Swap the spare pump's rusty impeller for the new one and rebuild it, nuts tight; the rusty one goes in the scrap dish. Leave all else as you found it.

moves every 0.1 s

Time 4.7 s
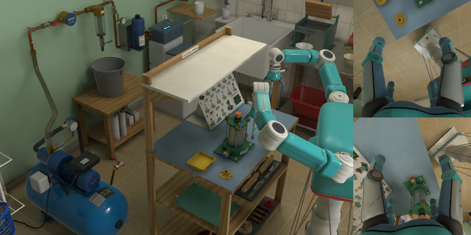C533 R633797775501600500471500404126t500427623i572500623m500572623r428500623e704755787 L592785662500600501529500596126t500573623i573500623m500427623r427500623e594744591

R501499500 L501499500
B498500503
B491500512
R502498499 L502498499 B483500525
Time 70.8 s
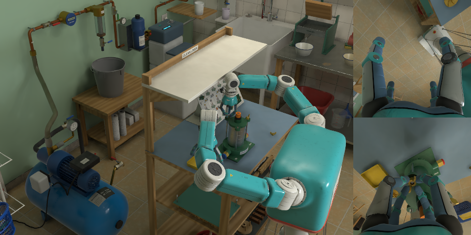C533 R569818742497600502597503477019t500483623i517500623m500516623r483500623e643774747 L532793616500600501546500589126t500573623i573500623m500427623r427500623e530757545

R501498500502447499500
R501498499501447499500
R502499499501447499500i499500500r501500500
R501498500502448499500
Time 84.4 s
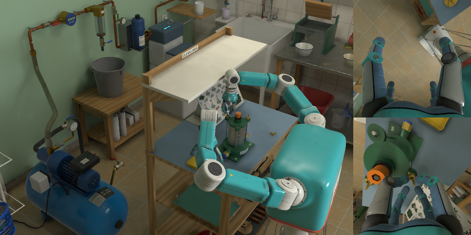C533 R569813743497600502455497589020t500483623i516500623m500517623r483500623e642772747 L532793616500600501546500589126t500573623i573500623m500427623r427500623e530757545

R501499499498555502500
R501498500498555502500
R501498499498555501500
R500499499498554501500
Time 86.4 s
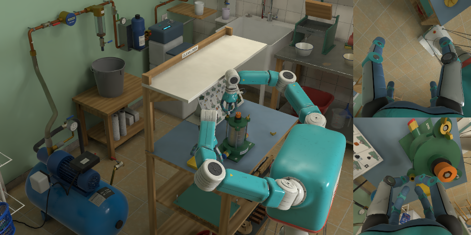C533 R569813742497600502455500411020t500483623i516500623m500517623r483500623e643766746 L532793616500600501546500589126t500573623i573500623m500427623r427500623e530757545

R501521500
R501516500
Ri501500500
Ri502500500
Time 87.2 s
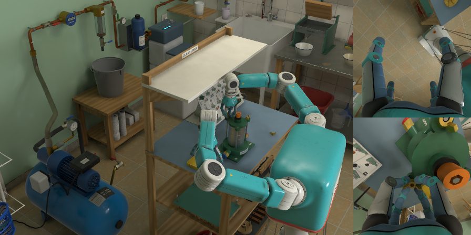C533 R569819742497600502459500409016t500486624i515500623m500515623r486500623e643769746 L532793616500600501546500589126t500573623i573500623m500427623r427500623e530757545

R502498499502449499500t500501499m500495500
R501499499502448499500t500504497i496500498m500495497r505500497
R501499499502447499500t500509495i490500495m500489494r512500493
R502498500502447499500t500513493i484500492m500485491r516500490e500500500
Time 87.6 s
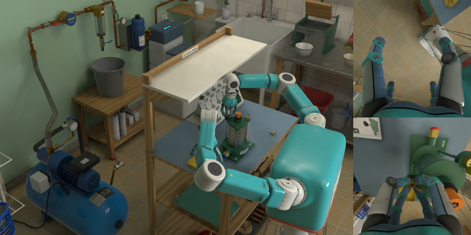C533 R569819742497600502535503406013t500487623i513500622m500513623r487500623e643771747 L532793616500600501546500589126t500573623i573500623m500427623r427500623e530757545

R502498500502448499500t500512494i488500494m500487493r514500492
R502498499502448499500t500512494i488500494m500486492r515500492
R502498499502446499500
R502498499502447498500
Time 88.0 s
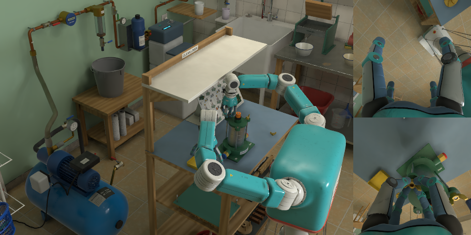C533 R569820742497600502586504450012t500487623i512500622m500512622r488500623e644771747 L532793616500600501546500589126t500573623i573500623m500427623r427500623e530757545

R502498499502447498500
R502498500502447499500
R502498499502447499500
R502498499502447499500
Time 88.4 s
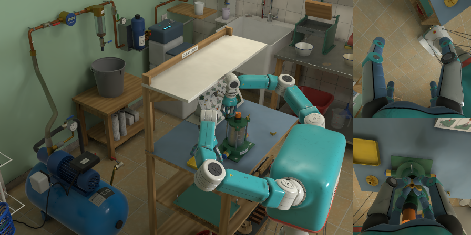C533 R569820742497600502596503526012t500487623i513500622m500512622r488500622e643773747 L532793616500600501546500589126t500573623i573500623m500427623r427500623e530757545

R502498499501447498500e501500500
R502498500502447498500i487499493r515499492
R501499499502447499500
R502499499501451499500
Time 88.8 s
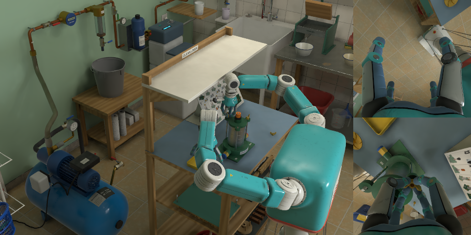C533 R569819742497600502540499591011t500488623i513500622m500512622r488500622e643773747 L532793616500600501546500589126t500573623i573500623m500427623r427500623e530757545

R502497500501468499500
R502496499
R502496499
hold
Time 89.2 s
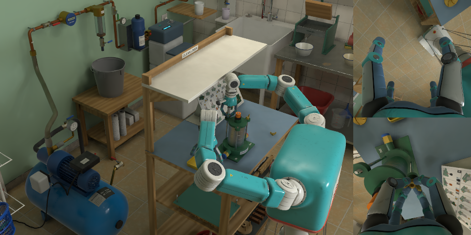C533 R570819742497600502513498599011t500488623i512500622m500512622r488500623e643774747 L532793616500600501546500589126t500573623i573500623m500427623r427500623e530757545

Rt500508496i492499496m500491496r510499495
R500498500i492499496r510499495
R500497500i492499496r510499495
R501490499i492499496r510499495
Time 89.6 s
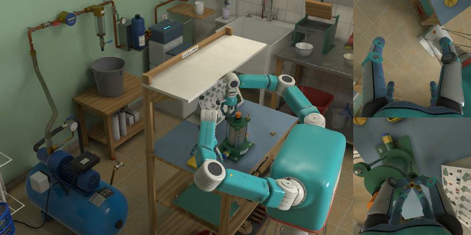C533 R569818742497600502514498599012t500487623i513500622m500513623r488500623e643774747 L532793616500600501546500589126t500573623i573500623m500427623r427500623e530757545

R502481499i491499496r510499495
R505470500500501500500i491499496r510499495
R511466501500504500500i491499496r510499495
R526475502499511501500i491499496r510499495
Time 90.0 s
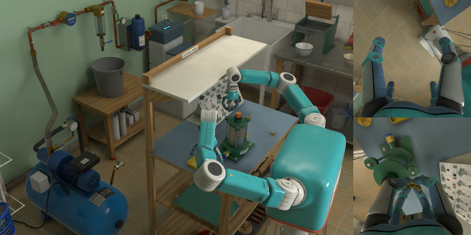C533 R571808743497600502516498599012t500487623i513500622m500513623r488500623e644769747 L532793616500600501546500589126t500573623i573500623m500427623r427500623e530757545

R541489504499518501500i491499496r510499495
R550497506499521500500i491499496r510499495
R553498506499522500500i491499495r510499495
R554499506499523500500t500510495i490499494m499489494r512499494
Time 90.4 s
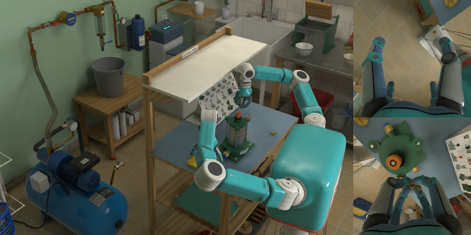C533 R588805745497600502540500592012t500487623i513500622m500513623r488500623e664767749 L532793616500600501546500589126t500573623i573500623m500427623r427500623e530757545

R553501506498523500500t500511494i488499493m499487493r513499493
R551506507498524500500t500510495i490499495m499489494r512499494
R549514507499526500500t500508496i492499496m499491495r510498495
R542525507499527500500i492498496m499491495r510498495
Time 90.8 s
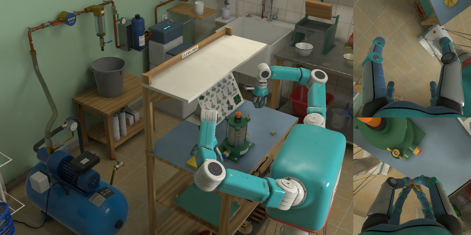C533 R613809750497600501574501568012t500488623i513500622m500513622r488500623e687765746 L532793616500600501546500589126t500573623i573500623m500427623r427500623e530757545

R535535508498527500500i492498496r510498495
R527542508498525500500i491498496r510498495
R521546508499524500500i491498496m499491496r510498495
R517547507500523500500t500509495i491498495m499490495r511498494
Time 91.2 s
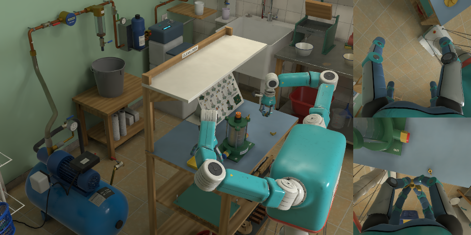C533 R625827753497600500594503534012t500487623i513500622m500513622r488500623e698765741 L532793616500600501546500589126t500573623i573500623m500427623r427500623e530757545

R517548507500522500500t500510494i489498494m499488494r513498493
R517549507499522501500t500511494i487498493m499486493r514498492
R516548507499521501500t500512494i487498493m499486492r515498492
R513549506499518500500i487498493m499486492r515498492
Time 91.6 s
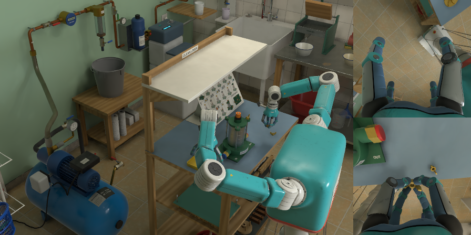C533 R633849757497600499600503502011t500488623i512500622m500513622r488500623e700766741 L532793616500600501546500589126t500573623i573500623m500427623r427500623e530757545

R509548504500513500500i487498493m499486493r515498492
R505540502i487498493m499486493r515498492
R502529500500502500500i487498493m499486493r515498492
R501518500t500510495i489498495m499488494r512498494
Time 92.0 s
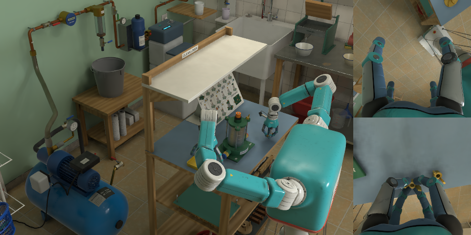C533 R635867758497600499599503489011t500488623i512500622m500513622r488500623e696772745 L532793616500600501546500589126t500573623i573500623m500427623r427500623e530757545

R501510500t500508496i492498496m499491496r510498495
R501504500i492498496m499491496r510498495
Ri491498495m499491495r510498494
Rt500510495i490498494m499489494r512498494
Rt500511494i488498493m499487493r513498493
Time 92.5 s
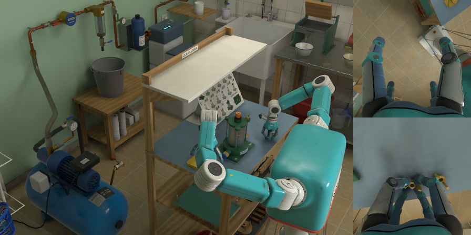C533 R635869758497600499599503489013t500487624i513500622m500513622r487500623e695773746 L532793616500600501546500589126t500573623i573500623m500427623r427500623e530757545

Rt500509496i490499495m499490495r511498495
Rt500503499i497499499m500497499r504499499
R500499500t500499500i501500500m500501500r499500500
Rt500498500i502500500m500502500r498500500
R500497500t500497500i503500500m500503500r497500500
R500489499t500496500i503500500m500504500r497500500
R500478499i503500500
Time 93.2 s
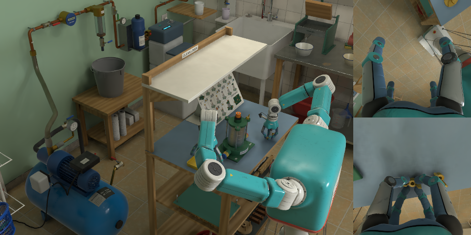C533 R635866758497600499599503489020t500483624i516500622m500517622r484500623e695773745 L532793616500600500546500589126t500573623i573500623m500427623r427500623e530757545

R499464498500503500500t500497500i501500501r498500500
R497452497500507500500i501500501r498500500
R492446495500513500500i501500501
R487447493499520500500
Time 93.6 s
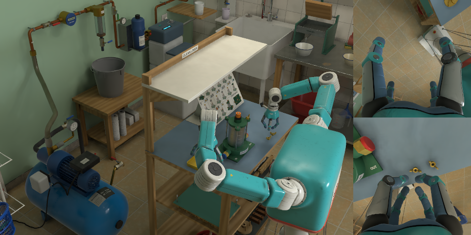C533 R632846756497600500597503475023t500481624i517500623m500518623r482500623e700766741 L532793616500600501546500589126t500573623i573500623m500427623r427500623e530757545

R484447492499525500500
R483447492499527499500i501500500
R483448492499527499500
R481449492499527499500
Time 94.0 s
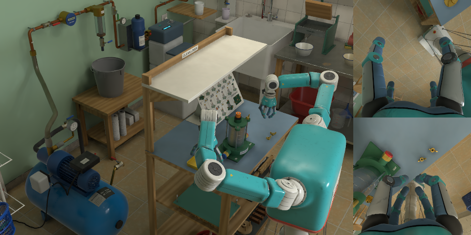C533 R625824753498600500579501439023t500481624i518500623m500518623r482500623e698765741 L532793616500600501546500589126t500573623i573500623m500427623r427500623e530757545

R476452490499529499500
R470457487499531500500
R463468484500532500500e460504515
R457477481500532499500e452502514
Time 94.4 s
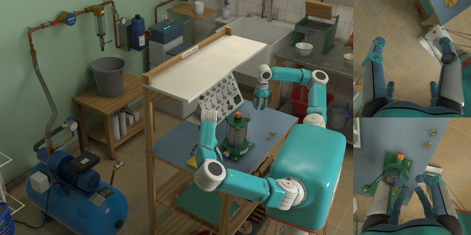C533 R613809748499600500549501413023t500481624i518500623m500518623r482500623e685767747 L532793616500600501546500589126t500573623i573500623m500427623r427500623e530757545

R457489481500528499500e451504511
R462499483500522499500
R476508489500514500500
R490513495500506501500
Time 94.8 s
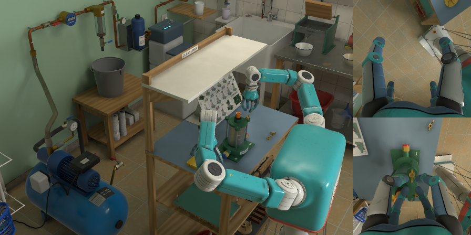C533 R597809740500600500517500401023t500481624i518500623m500518623r482500623e668768750 L532793616500600501546500589126t500573623i573500623m500427623r427500623e530757545

R499510498500502501500
R501503499
hold
hold
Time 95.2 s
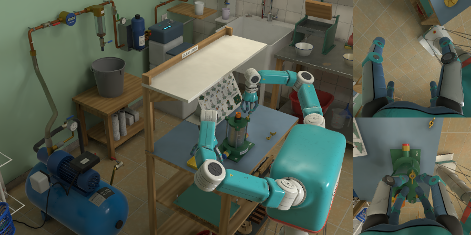C533 R596811740500600500516500401023t500481624i518500623m500518623r482500623e668769750 L532793616500600501546500589126t500573623i573500623m500427623r427500623e530757545

R501507500500501500500t500502499i498500500m500498500r502500500
R501514500499502500500t500505498i495500498m500496498r505500498
R501517499t500502500i498500500m500499501r501500500
R501515499t500503499i496500498m500496499r505500498
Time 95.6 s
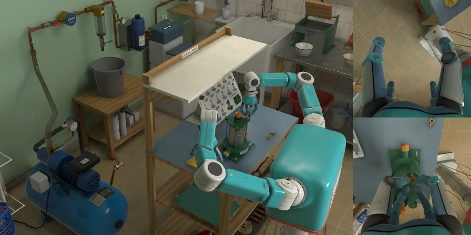C533 R597817740500600499514499401018t500484623i515500622m500516622r485500622e668771750 L532793616500600501546500589126t500573623i573500623m500427623r427500623e530757545

R501508500t500499501i501500501m500501501r499500501
R501501500
hold
hold
R501499499501477500500
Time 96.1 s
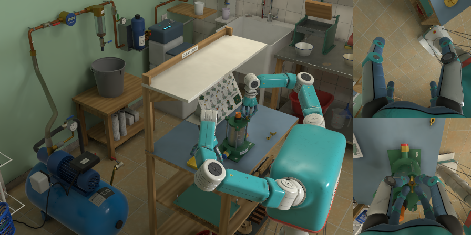C533 R597818740500600499514499401019t500484623i516500623m500516623r484500623e669772751 L532793616500600501546500589126t500573623i573500623m500427623r427500623e530757545

R501499500501454500500
R500499500500446500500
R500499500500446499500
R501499499501445500500e499500500
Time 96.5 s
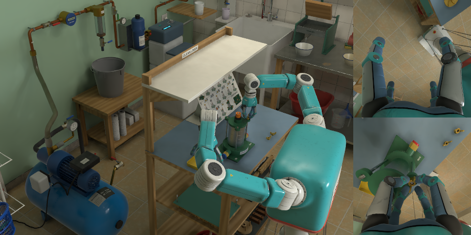C533 R597818740501600500577500437019t500484623i516500623m500516623r484500623e668773751 L532793616500600501546500589126t500573623i573500623m500427623r427500623e530757545

R501499499500445500500
R501498500500445500500
R501499500500445500500
R501499499501445500500
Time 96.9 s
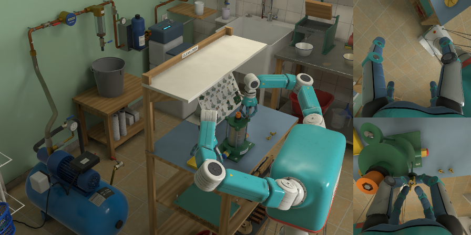C533 R596818740500600500600500503019t500484623i516500623m500516623r483500623e668774751 L532793616500600501546500589126t500573623i573500623m500427623r427500623e530757545

R502499499501445500500
R502499500500445500500e501501500
R501499500500445499500
R501498500500445499500
